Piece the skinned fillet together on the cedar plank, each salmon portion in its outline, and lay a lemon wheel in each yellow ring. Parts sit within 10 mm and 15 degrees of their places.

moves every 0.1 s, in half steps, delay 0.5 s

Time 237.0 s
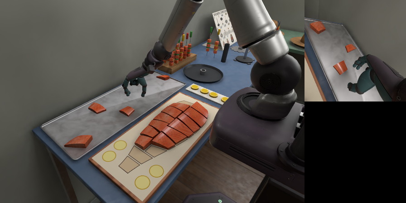C535 R483621442501600500403501525052t515513624i523580626m506580625r490540566l478539560e539493406

R565498632502612500500e477540526
R579498618500612500500e477542528
R593498605500612500500
R604500594500612500500
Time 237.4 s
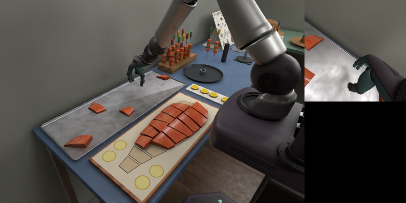C535 R483621469500600499429501570053t515513624i523580626m506580625r490540566l478539560e538498412

R613506583500610498500
R615512572500606498500e493560545
R602524558500592498500e499564548
R584534544500574500500e508562551
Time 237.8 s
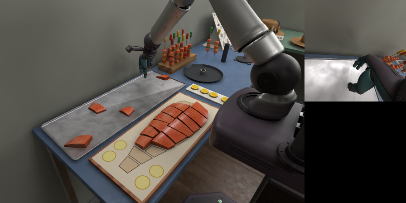C535 R493621493500600500484500599053t515513624i523580626m506580625r490540566l478539560e536504418

R557538527500548500500e511552546
R535534514500528500500
R515522506
hold
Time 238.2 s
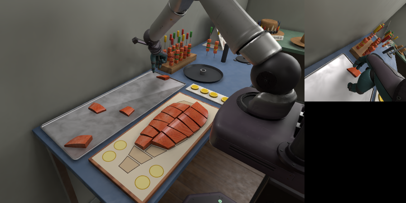C535 R510622508500600500546500589053t515513624i523580626m506580625r490540566l478539560e535512425

hold
hold
R502498498
hold
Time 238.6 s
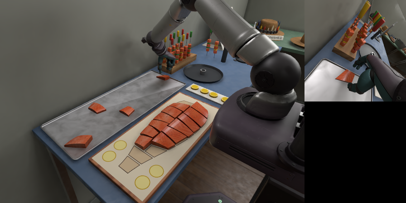C535 R521628514499600500573501568053t515513624i523580626m506580625r490540566l478539560e536520432

R502510498
R500532498
R500548498
R500550498
R502538498
hold
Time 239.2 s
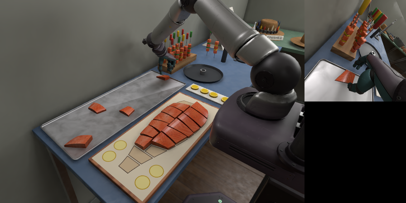C535 R522629514500600500575500567053t515513624i523580626m506580625r490540566l478539560e536522433

R502508498
hold
hold
hold
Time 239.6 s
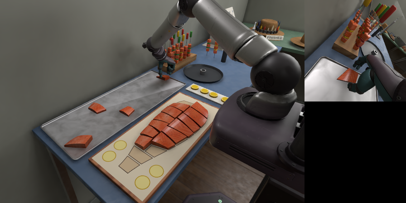C535 R522635514500600500575500567053t515513624i523580626m506580625r490540566l478539560e535526434

hold
hold
R500498498
R498498496
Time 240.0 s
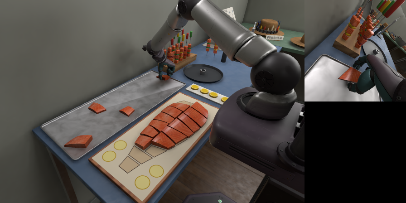C535 R522638514500600500575500567053t515513624i523580626m506580625r490540566l478539560e535528435

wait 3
Rt500507500i500494500
Rt500503500i500499500
Rt500503500i500499500m500498500r500500498l501500498
Rt500503500i500498500m500496500r500500497l501500497
Rr500500497
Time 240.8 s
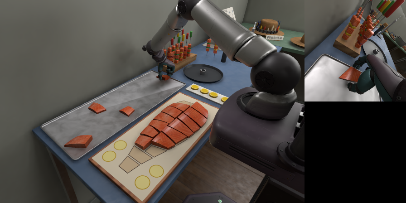C535 R522638514500600500575500567053t515513624i523580626m506581625r490540566l478539560e535528435

Rr500501498l500501498
Ri500497499m500496499r500501498
Rt500502499m500496499
hold
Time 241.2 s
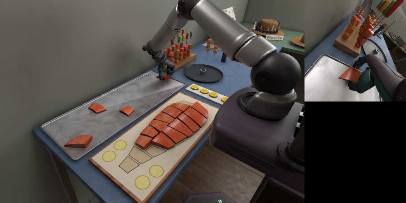C535 R522638514500600500575500567048t515517624i523579626m506581626r490540565l479539559e535528435

Rt500502500
R500498498
hold
hold
hold
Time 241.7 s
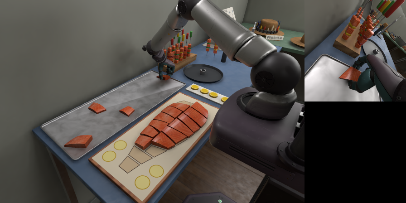C535 R522638514500600500575500567045t515519624i524577625m506580625r490541562l479540556e535528435

Ri500497500
hold
hold
Rm500496500
hold
hold
Rt500502500m500496499
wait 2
